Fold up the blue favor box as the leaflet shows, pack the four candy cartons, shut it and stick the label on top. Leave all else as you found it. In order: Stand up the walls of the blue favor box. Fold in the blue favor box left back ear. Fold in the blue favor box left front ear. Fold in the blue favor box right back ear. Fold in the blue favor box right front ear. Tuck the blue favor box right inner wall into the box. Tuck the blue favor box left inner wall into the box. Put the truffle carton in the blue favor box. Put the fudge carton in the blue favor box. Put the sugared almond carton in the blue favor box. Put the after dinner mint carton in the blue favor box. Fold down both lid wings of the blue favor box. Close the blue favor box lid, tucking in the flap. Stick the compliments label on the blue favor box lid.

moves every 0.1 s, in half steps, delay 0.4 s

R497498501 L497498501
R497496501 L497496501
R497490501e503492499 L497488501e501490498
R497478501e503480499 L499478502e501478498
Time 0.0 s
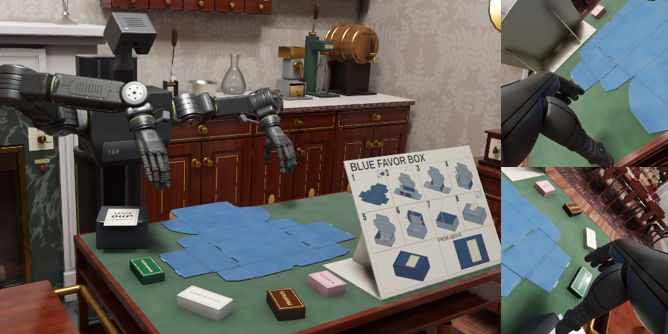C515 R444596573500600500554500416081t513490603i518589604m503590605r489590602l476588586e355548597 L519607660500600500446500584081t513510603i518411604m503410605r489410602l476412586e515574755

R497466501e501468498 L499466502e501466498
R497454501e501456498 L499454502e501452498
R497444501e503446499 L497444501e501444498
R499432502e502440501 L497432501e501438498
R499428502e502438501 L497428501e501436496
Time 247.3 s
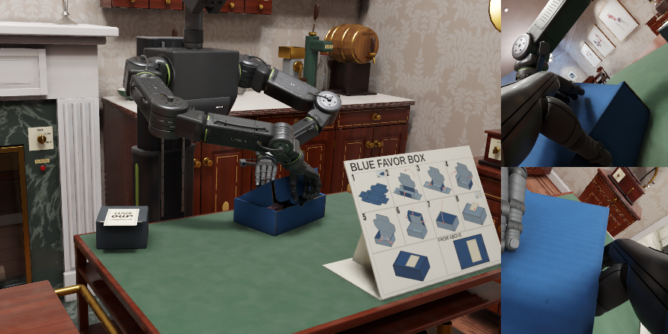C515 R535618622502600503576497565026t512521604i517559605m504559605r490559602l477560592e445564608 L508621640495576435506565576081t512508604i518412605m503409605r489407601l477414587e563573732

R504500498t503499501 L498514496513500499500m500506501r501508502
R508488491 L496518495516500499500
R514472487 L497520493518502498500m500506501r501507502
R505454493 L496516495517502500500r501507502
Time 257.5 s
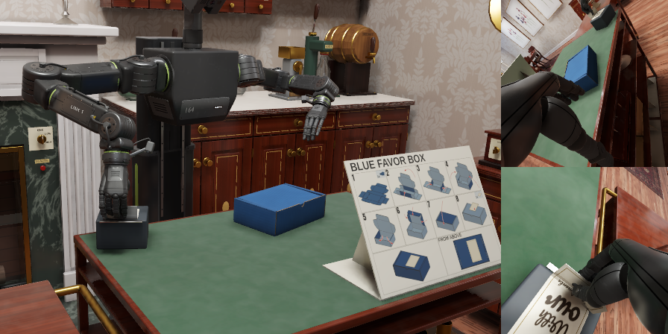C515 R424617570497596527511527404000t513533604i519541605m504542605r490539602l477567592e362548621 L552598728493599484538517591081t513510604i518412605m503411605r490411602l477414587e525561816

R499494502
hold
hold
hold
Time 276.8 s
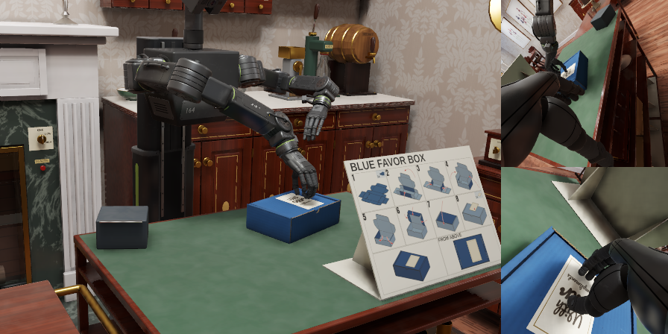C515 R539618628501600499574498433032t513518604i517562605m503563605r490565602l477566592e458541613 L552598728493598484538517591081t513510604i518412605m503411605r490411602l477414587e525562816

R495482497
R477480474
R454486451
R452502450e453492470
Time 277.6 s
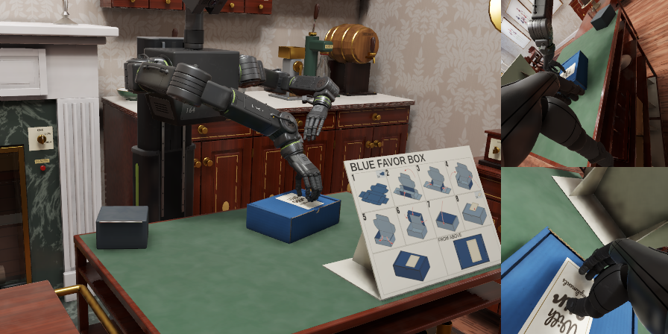C515 R539618623499600501574502433035t512515605i517563605m503564605r490565602l477566592e458544612 L552599728493598484538517591081t513510604i518412605m503411605r490411602l477414587e525562816

hold
Rt501500500
hold
hold
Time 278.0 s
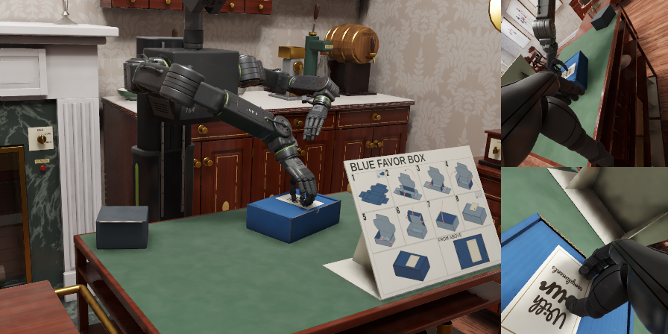C515 R536620620499600501574502433036t512515604i517563605m503564605r490565602l477566592e454544610 L552598728493598484538517591081t513510604i518412605m503411605r490411602l477414587e525562816

R500502500500500510500t501500500
R502502501501500520500
R502502501501500527500
R502502501501500527500
Ri501501501
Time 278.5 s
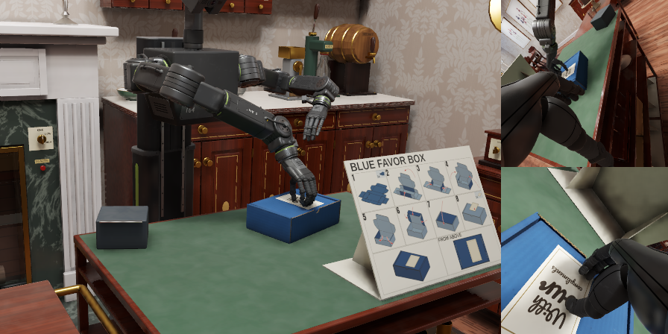C515 R536620620499600502574502433036t512515604i517563605m503564605r490565602l477566592e454545610 L552598728493598484538517591081t513510604i518412605m503411605r490411602l477414587e525562816

R499504502
R497496501t499500500
R501488506501500503500
R521486526
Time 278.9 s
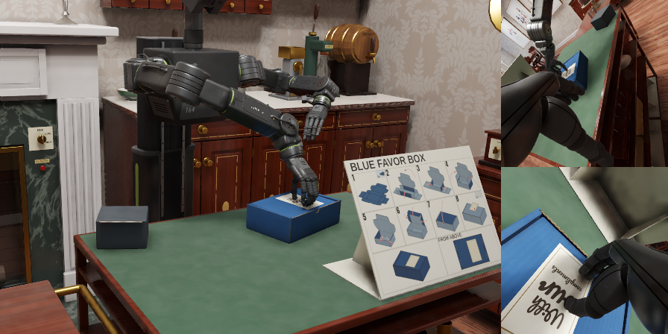C515 R536620620488599502573510433036t513515604i517563605m503563605r490565602l477566592e458544613 L552598728493598484538517591081t513510604i518412605m503411605r490411602l477414587e525562816

R537488548i500501500
R536502547e544504535
R523514533e532510527 Le502494501
R508516513i500499500
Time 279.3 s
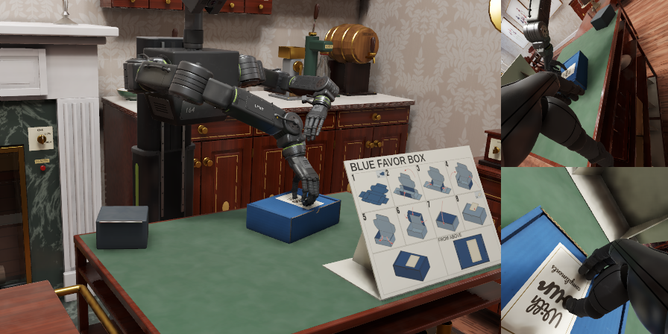C515 R536619620483599502573514433036t513515604i518563606m503564605r490565602l477566592e459543613 L552598728493599484538517591081t513510604i518412605m503411605r490411602l477414587e525562816

hold
R497508501
hold
hold
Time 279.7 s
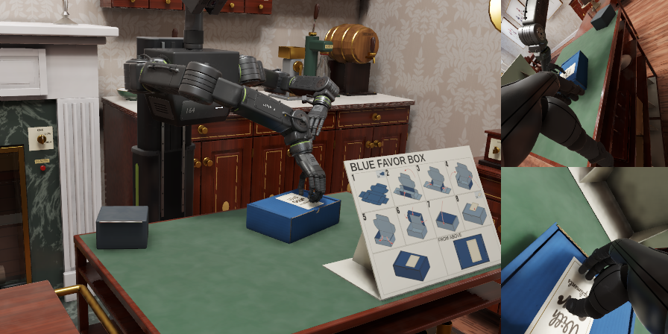C515 R542619627483598502573514433037t512515604i518564606m503564605r490565602l477566592e465544618 L552599728493598484538517591081t513510604i518412605m503411605r490411602l477414587e525562816

Ri500501500
hold
hold
R494496501
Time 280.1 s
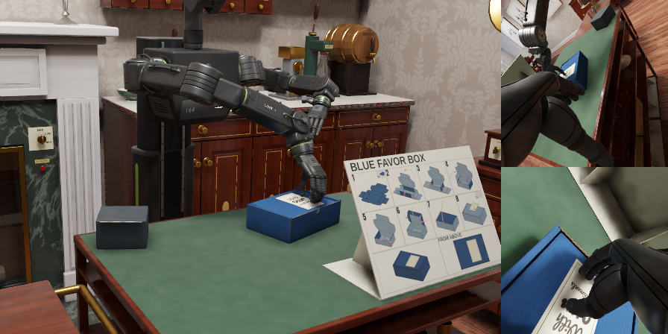C515 R542620627484599502573513433036t512515604i517563605m503564605r490565602l477566592e466544618 L552598728493598484538517591081t513510604i518412605m503411605r490411602l477414587e525561816

R491488496i501502501
R467486467
R443488438
R442502440i500499500
R460514460
R481516485
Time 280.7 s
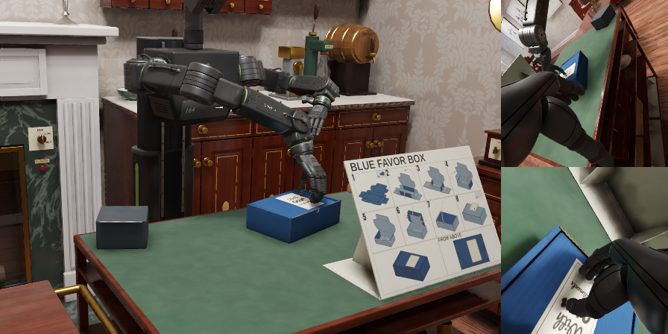C515 R542619627483599502573514433037t512515604i518564606m503564605r490565602l477566592e465544618 L552599728493598484538517591081t513510604i518412605m503411605r490411602l477414587e525561816

hold
hold
hold
R496506499i500501500
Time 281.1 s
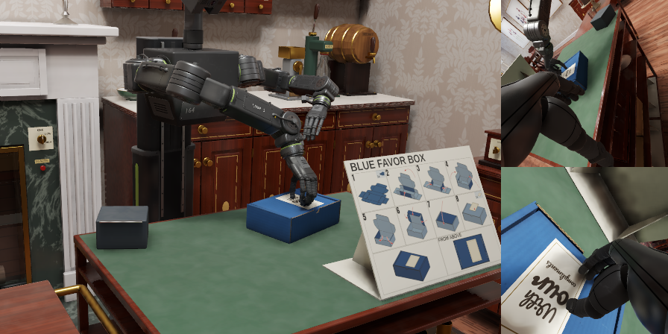C515 R534619618483599502573514433036t512515604i518564606m503564605r490565602l477566592e458543612 L552598728493599484538517591081t513510604i518412605m503411605r490411602l477414587e525561816

hold
hold
R496486499t500497500i500504500m500503500r500502500l500503500e503488502
R494462498t500492500i499511500m500508500r500508500l500508500e496472499
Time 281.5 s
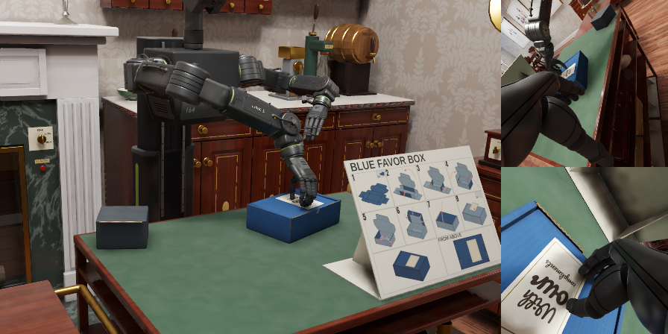C515 R535620618484599502573513433036t512515604i518563605m503564605r490565602l477566592e457543612 L552598728493598484538517591081t513510604i518412605m503411605r490411602l477414587e525561816

R484434489t500487500i499518499m500513500r500513500l500510499e481456492
R469416478t500486500i500515500m500514500r500513500l500510498e461446483
R446412462i500508500r500509500
R429416451
R419422441i500499500
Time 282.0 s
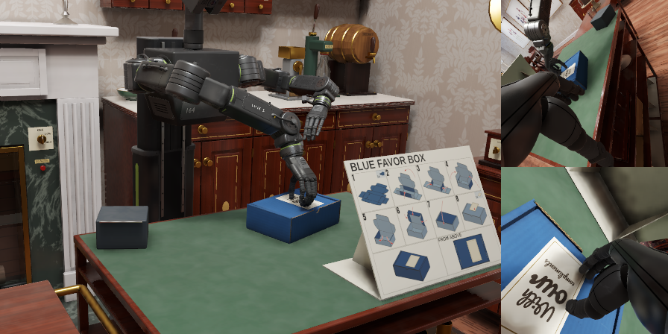C515 R534618618483599502573514433042t512512604i518567605m503567606r490567602l477569592e457542612 L552599728493598484538517591081t513510604i518412605m503411605r490411602l477414587e525561816

R417428440l500501500
R426436446
R438448457l500502499e430472485
R459466471
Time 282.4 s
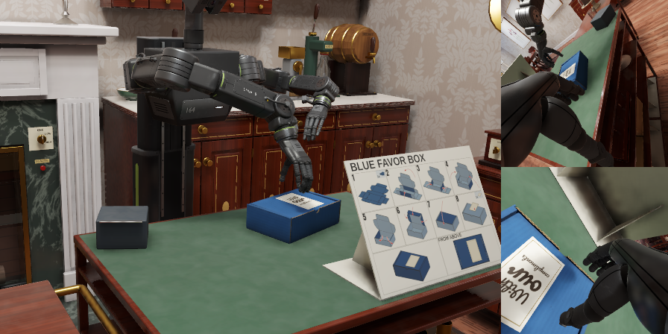C515 R528606613483599502573514433070t512499604i517582605m503580606r490580602l477579590e449534608 L552598728493598484538517591081t513510604i518412605m503411605r490411602l477414587e525561816

R477482484
hold
hold
hold
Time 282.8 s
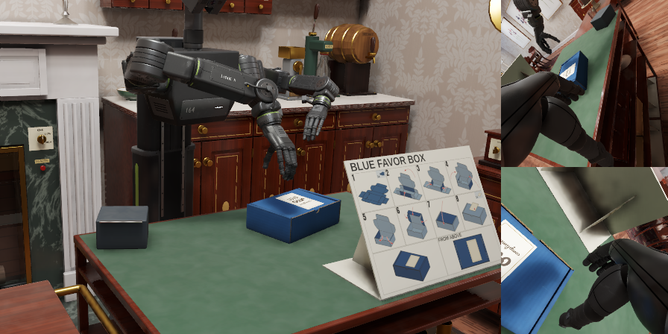C515 R516595605483599502573514433070t512498604i517581605m503581606r490581602l477580590e434529604 L552598728493598484538517591081t513510604i518412605m503411605r490411602l477414587e525561816

hold
hold
hold
hold
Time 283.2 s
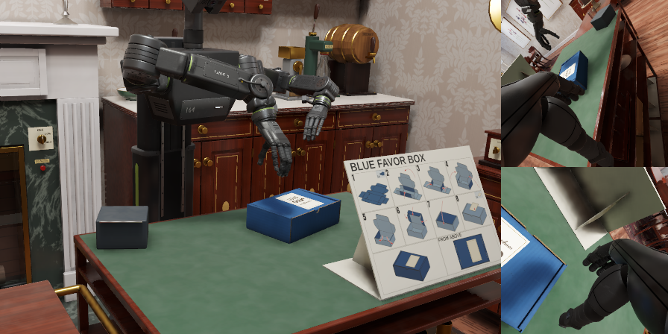C515 R514593603483599502573514433070t512498604i517581605m503581606r490581602l477579590e431527604 L552598728493598484538517591081t513510604i518412605m503411605r490411602l477414587e525561816

hold
hold
hold
hold
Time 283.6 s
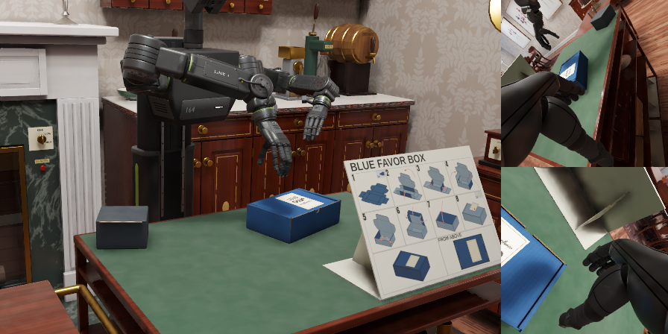C515 R514593603483598502573514433070t512498604i517581605m503581606r490581602l477579590e432527604 L552598728493598484538517591081t513510604i518412605m503411605r490411602l477414587e525561816

hold
hold
hold
hold
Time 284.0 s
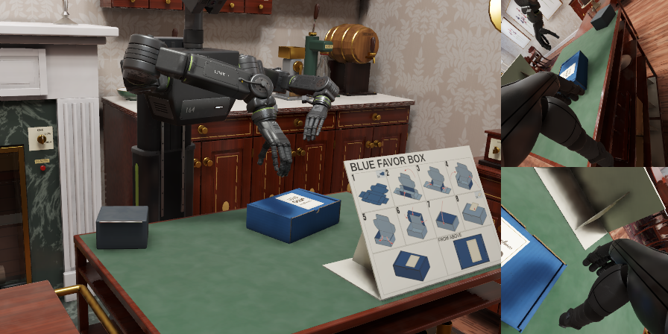C515 R514593603483598502573514433070t512498604i517581605m503581606r490581602l477579590e432527604 L552598728493598484538517591081t513510604i518412605m503411605r490411602l477414587e525561816

done
